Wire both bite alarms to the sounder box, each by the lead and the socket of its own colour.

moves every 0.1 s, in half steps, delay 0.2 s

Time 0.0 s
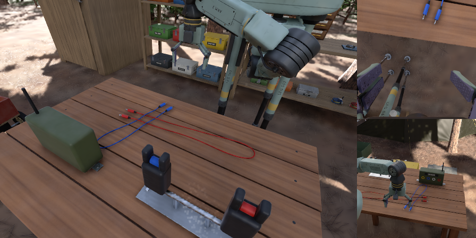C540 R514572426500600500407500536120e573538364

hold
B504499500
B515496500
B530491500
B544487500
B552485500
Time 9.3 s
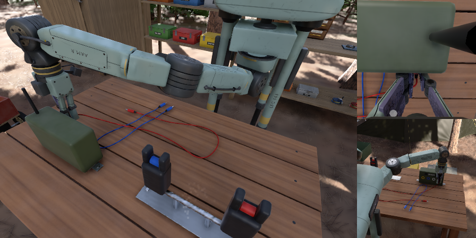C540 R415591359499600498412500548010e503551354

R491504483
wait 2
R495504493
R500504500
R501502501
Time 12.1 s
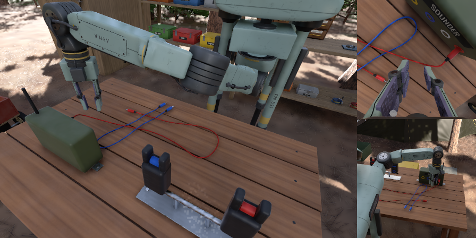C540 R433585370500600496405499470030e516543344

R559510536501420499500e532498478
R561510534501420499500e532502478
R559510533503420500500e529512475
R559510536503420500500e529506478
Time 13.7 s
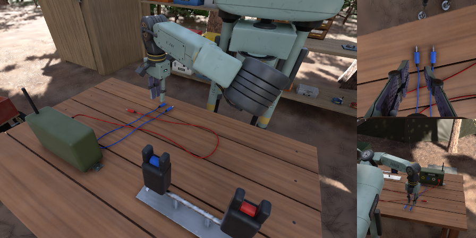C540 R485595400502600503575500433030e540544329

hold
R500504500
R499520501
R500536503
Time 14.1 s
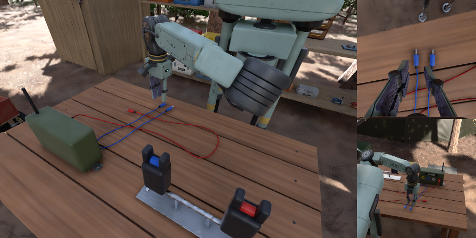C540 R485595400502600503575500434030e541544329

R501540501
R500534500
R500526500
R500520500
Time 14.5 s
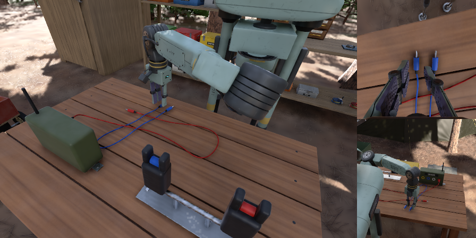C540 R485602401503600503575500434030e540546328

hold
R500504500
R500500500
R500500500500500500470
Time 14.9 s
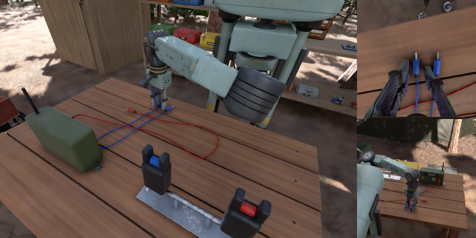C540 R485605401502600503575500434030e540547328

hold
hold
hold
hold
hold
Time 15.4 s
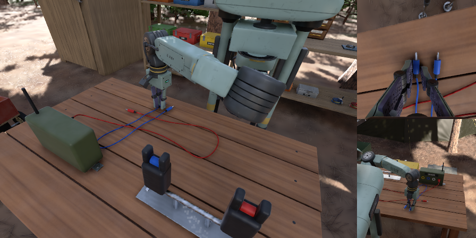C540 R485605401502600503575500434012e540547328

hold
hold
hold
hold
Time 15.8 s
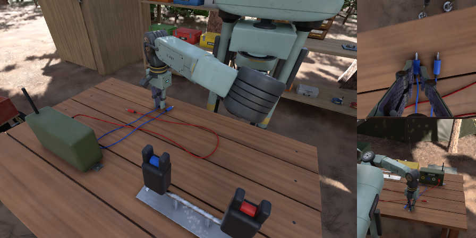C540 R485605401502600503575500434011e540547328

R500484500500502500500
R501468499500508500500
R505468494499524501500
R507476490499540501500e498516496
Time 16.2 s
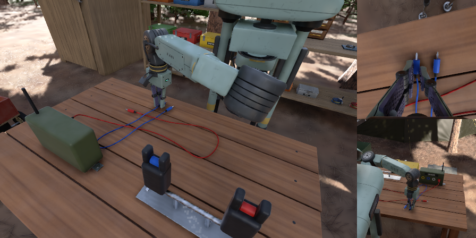C540 R485603401502600503574501433011e540547328

R508482486499556499500
R508484483499566499500
R508488480500572500500
R505490477500576500500e511508494
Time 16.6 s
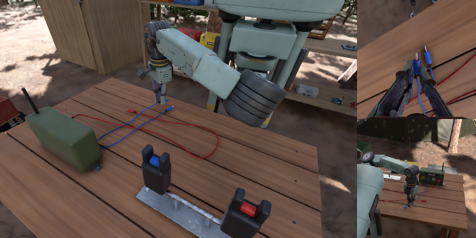C540 R487597398503600502543500410011e540550326

R502490474500578500500e513502495
R499490472499578499500e520486496
R495492470500576500500e515496495
R490492469500578500500e520488496
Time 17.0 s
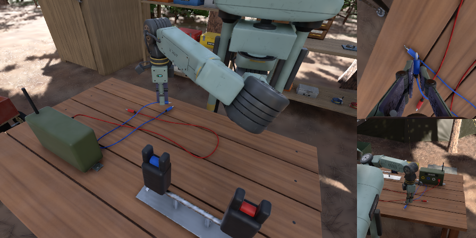C540 R488595393504600500495501400011e542552325

R489494468499580501500e514498497
R485494467499578501500e515490498
R479494464500578500500e510502495
R475494463500578500500e511490500
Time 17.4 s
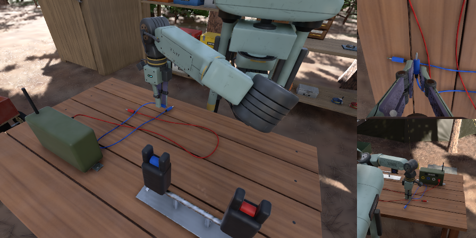C540 R486594387503600498442500418011e546551324

R467496462499578501500e503500500
R460494458499580501500e499496501
R450496457500580500500e492498503
R440496453499578501500e482504505
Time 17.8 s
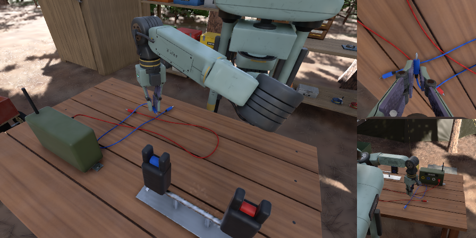C540 R479593377502600497405500469011e547550324

R426496450499574501500e472500510
R412498448499570501500e458498516
R402498450499560501500e446504520
R401500457499544501500
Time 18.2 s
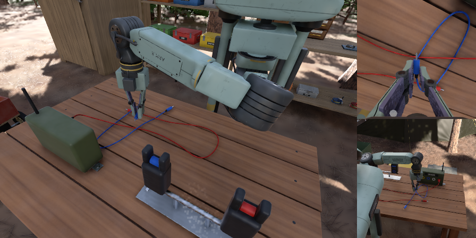C540 R463592366500600497403501523011e541550326

R405500461499530501500
R414500464499518501500
R432502467500510503500
R455502475
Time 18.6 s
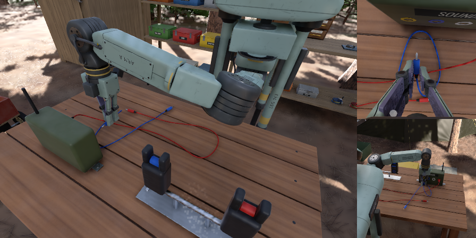C540 R446591358500600497411501545011e530552330

R478500488
hold
R499500501
hold
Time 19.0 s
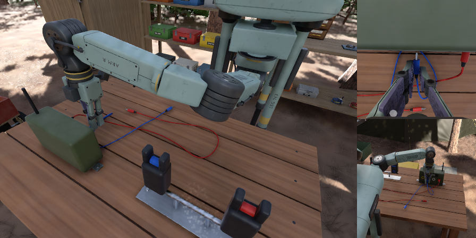C540 R438592354498600497412500547011e524553334

hold
R498500496
R497500492
R494500489
R493500490499502499500
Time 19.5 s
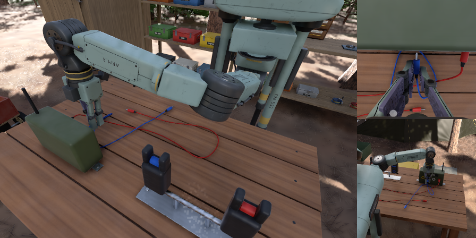C540 R437592353498600497412500547011e523553334

R493500490
R494500489
R495500487
R494500486
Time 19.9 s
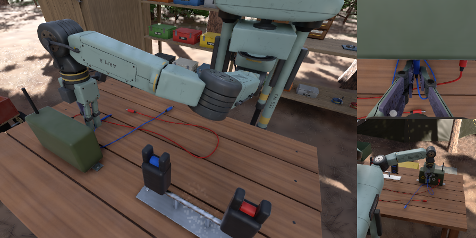C540 R436592352499600497412501548011e522553335

R491502486
R491504486
R492504488
R491504486
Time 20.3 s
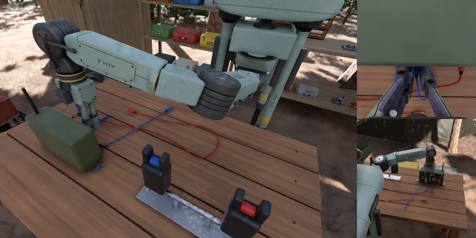C540 R435591350499600497412501548011e522553336

R489504482
R486504479
R489504482
hold
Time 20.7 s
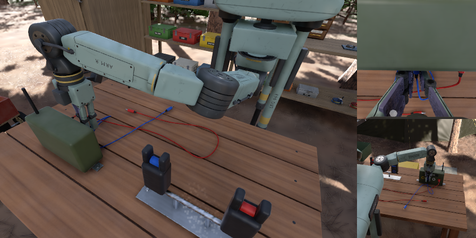C540 R434591348500600498412501548011e521553336

hold
R495504493
R500504503
R502504504
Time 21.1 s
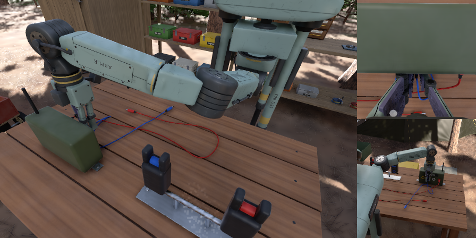C540 R434591348500600498412501548011e520553336

hold
hold
R501502501503500500519
hold
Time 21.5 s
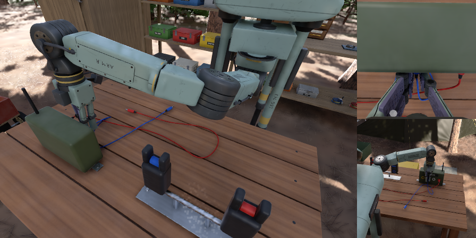C540 R434591348498600496412500548011e522553336

R500502500
R499500499500500500500
hold
hold
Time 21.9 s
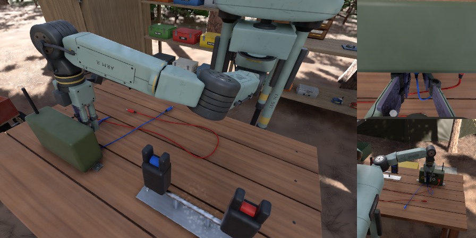C540 R434592348498600497412500548030e522553335

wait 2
R503484506500504500500
R509468514500510500500
R518464530500526500500
R530476547500542500500
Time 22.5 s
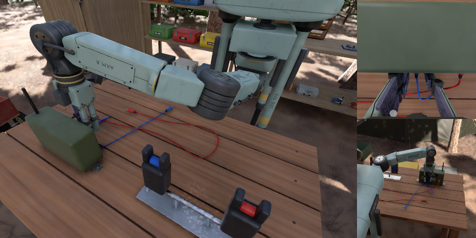C540 R435591349498600497413500549030e522552336

R539490561500558500500
R544498568500570500500
R544506571500576500500e521494489
R544512571501580499500e519492491
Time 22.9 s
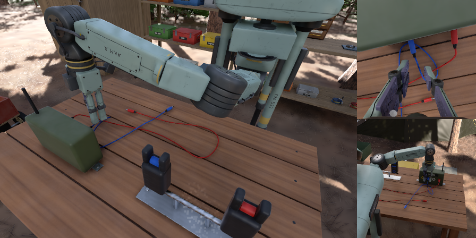C540 R440585358497600497430500572030e525550334

R544518571501582499500
R541522568501578499500
R539526566501572499500
R536526564501566499500
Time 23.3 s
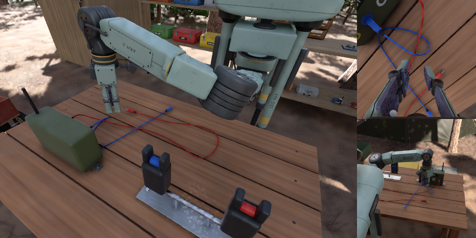C540 R450587373496600499481500598030e529550332

R532524557500554500500
R526522546500538500500
R517512526501520499500
hold
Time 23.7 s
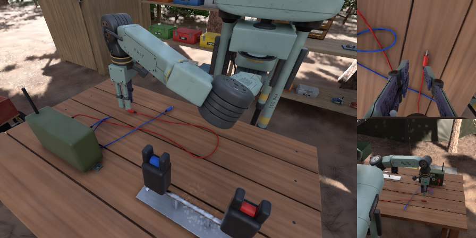C540 R458593387496600500532501595030e527556331

R500500500
hold
R500504500500500500500
R499520501
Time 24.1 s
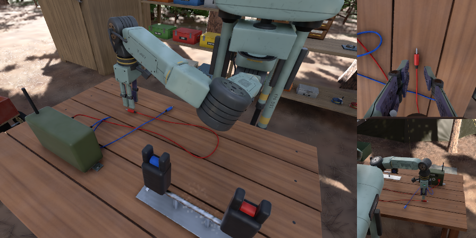C540 R459594389497600501537500593030e527557331

R499538501500502500500
R500542500
R500536500
R500526500
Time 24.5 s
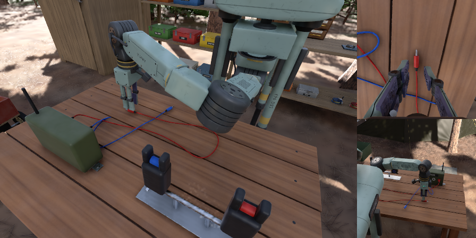C540 R459600390497600501538500592030e527560330

R500518500
R500510500
hold
hold
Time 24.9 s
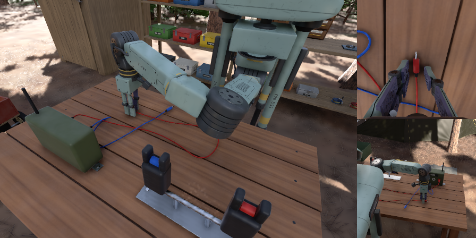C540 R459605390497600501538500592030e527562330

R500500500500500500470
hold
hold
hold
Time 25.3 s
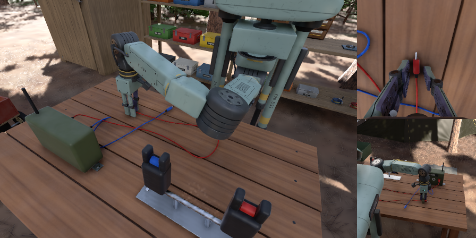C540 R459605390497600501538500592022e527562330

hold
hold
hold
hold
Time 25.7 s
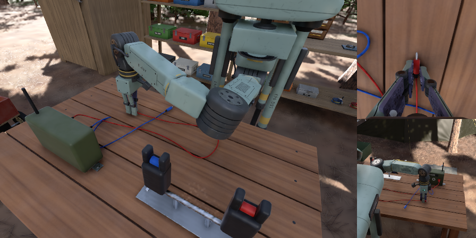C540 R459605390497600501538500592011e527562330

hold
hold
R500482497500496500500
R500466494500490500500
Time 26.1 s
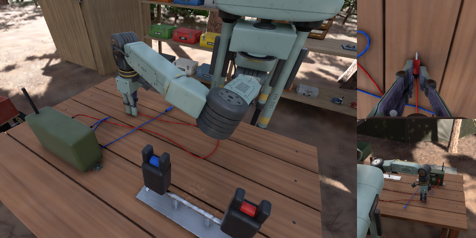C540 R459605390497600501538500592011e527562330

R501464487500476500500
R502472474500462500500
R506476459500448500500
R514476447500436500500
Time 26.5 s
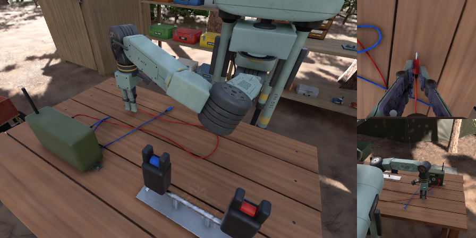C540 R459599388497600501526500597011e528559330

R524476435500430500500
R534478422500426500500
R546482415500430500500
R556484413501436499500
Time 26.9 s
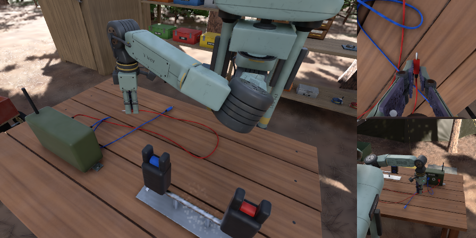C540 R464593373496600499472500596011e540553326

R563484414501444499500
R568486418499454499500
R573490421499462499500
R576490421499466499500
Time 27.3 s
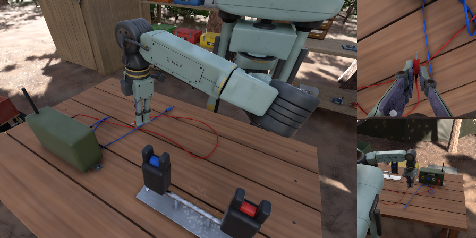C540 R475591358497600499438499579011e555551322

R579492423500472500500
R579492426501478499500e601488509
R582494429500482497500e603474519
R584494427499484499500e597484522
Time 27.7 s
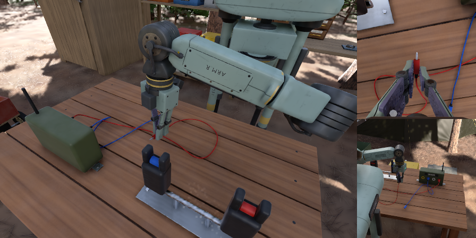C540 R492589341497600498422499563011e575552320

R582496432499488499500
R582496432499490499500
R582496432500492500500e582492532
R582496432500494500500e579484538
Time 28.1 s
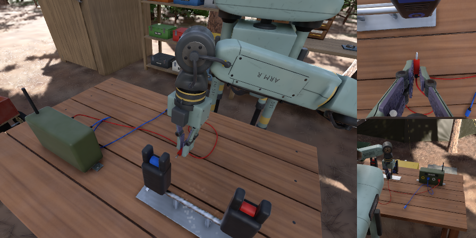C540 R512587324498600497415500553011e600551325

R582496432499496499500
R581498430499496499500
R575500428e548488534
R565500432e537480531
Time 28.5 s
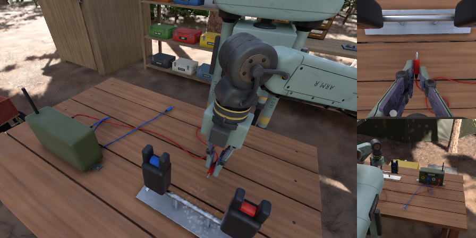C540 R527587312498600497414500550011e612550331

R545498446
R525500458
R509502476
hold
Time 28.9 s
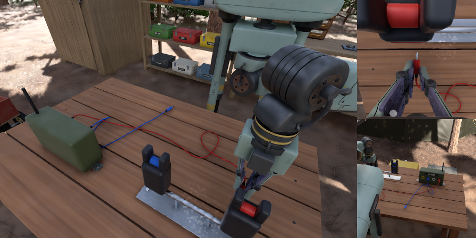C540 R539587299498600497413499549011e620549336

hold
hold
hold
R497500497
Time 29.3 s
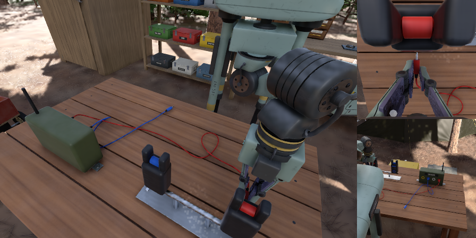C540 R540587297498600497413500549011e620549336

R495500493
R494500489
R494500489500498500500
R493500490
R493500490500500500500
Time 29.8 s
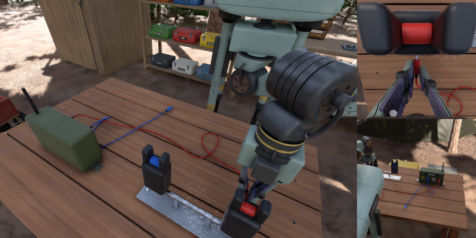C540 R539587296498600497413500549011e619549335

R494500489
R494500489
R492502488
R492502488
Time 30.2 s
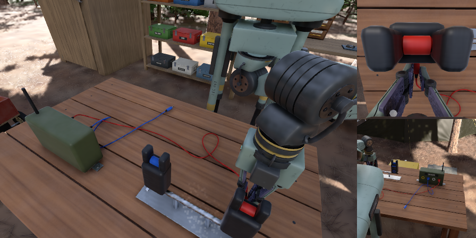C540 R538587294498600497413500549011e617549334

R492502488
R491502486
R491502486
R491502486
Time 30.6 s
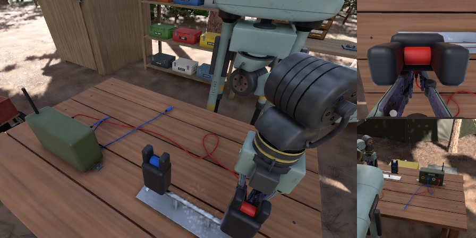C540 R537587292499600498413500549011e615549333

hold
hold
R497502494
R500502503
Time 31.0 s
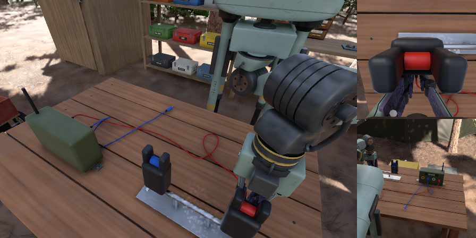C540 R537586291499600499413500549011e614549332

R502502504
hold
hold
R499500501501500499519
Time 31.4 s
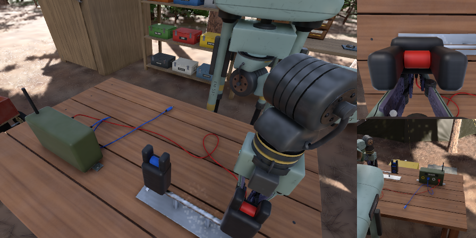C540 R537587291498600497413500549011e616549333

hold
hold
hold
hold
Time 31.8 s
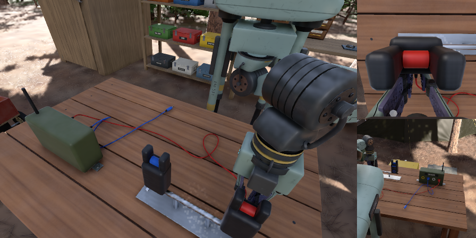C540 R536587292499600497413500549017e615549333

hold
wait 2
R500486503500498500500
R497472509500492500500
R491470524500478500500
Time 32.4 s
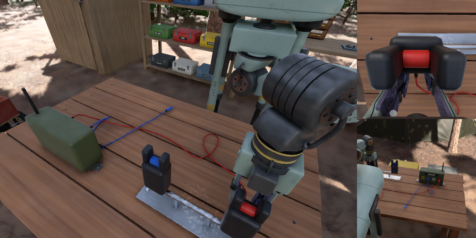C540 R537586292499600497413500548030e615548333

R485480540500462500500
R477486560500446500500
R472490572500436500500e498454523
R468496579501430501500e493468513
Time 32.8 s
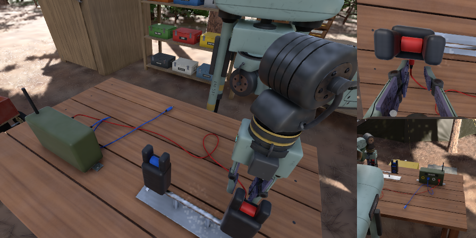C540 R534581298499600497404500529030e615543335

R465500585501426501500e490480505
R462504585501424501500e484490496
R462506585501424501500e477492492
R464510586503424500500e472506483
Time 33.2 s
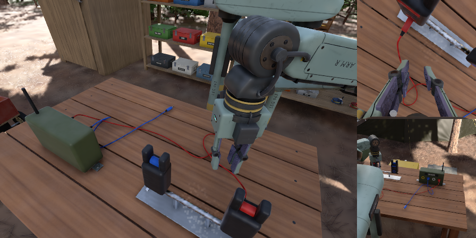C540 R527580315501600496402500479030e613537337

R465510585503424500500e466514474
R464512583501422501500e461512475
R465514582500424500500e460498482
R464516583503424500500e453502481
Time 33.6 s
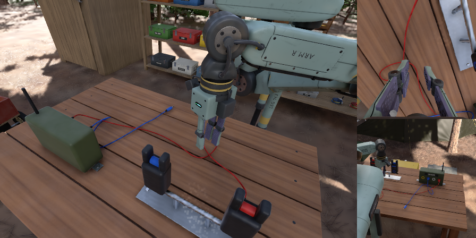C540 R520582331502600497424500435030e608538334

R464516583503424500500e447506478
R464516583501424501500e443504480
R464518586500422500500e434508477
R462518588501424501500e424516476
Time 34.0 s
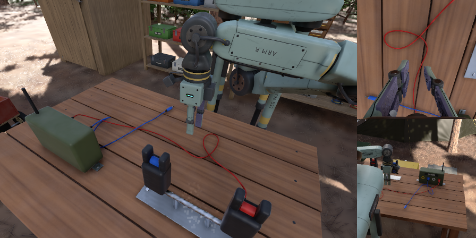C540 R513585348504600499469500405030e598538330

R461520589501424501500e416520476
R458520595503424500500e403518481
R458520595503428500500e405506494
R460518594501436501500e402508499
